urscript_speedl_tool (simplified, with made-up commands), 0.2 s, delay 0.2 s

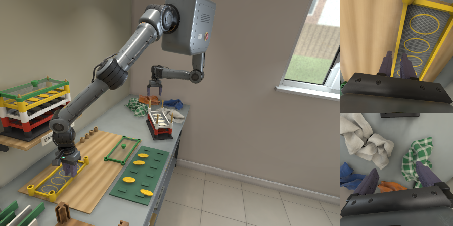R -72 564 1535, 0 100 0, -90 0 -45, 94. L -396 692 702, 1 100 0, -97 1 22, 24. Base. Camera 1546, 5 43 90, 99 -11 0

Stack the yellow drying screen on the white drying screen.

right: speedl(in_tool([0.000, 0.000, 0.000, 0.00, 0.00, 0.00]), a=5)
right: rq_move(0)
left: speedl(in_tool([0.004, -0.002, 0.082, -0.05, 0.02, -0.03]), a=5)
left: rq_move(189)
set_base([0.000, 0.000, 0.00])
